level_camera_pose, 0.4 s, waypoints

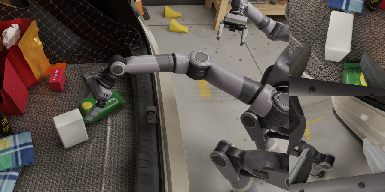R 392 656 950, -31 37 -87, -95 -6 31, 94. L -220 715 595, -62 72 -32, -45 0 89, 94. Camera 886, 0 74 68, 100 0 0
R598664488469537413405494531094 L445679399438572468455500589094

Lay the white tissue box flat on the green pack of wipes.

R598664487 L436689394438572469455499589079
